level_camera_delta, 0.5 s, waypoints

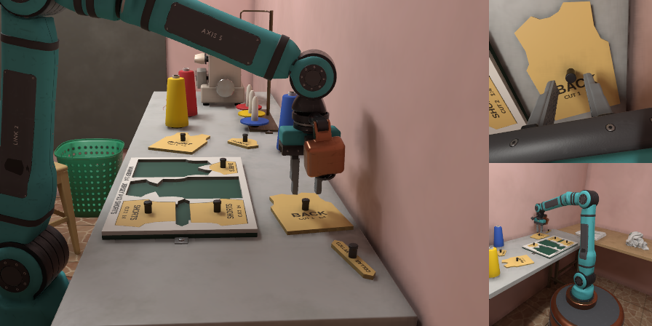R 129 374 980, 0 100 0, 99 0 10, 36. Camera 430, 1 32 95, 100 -2 0

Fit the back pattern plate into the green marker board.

R501533500500500500500
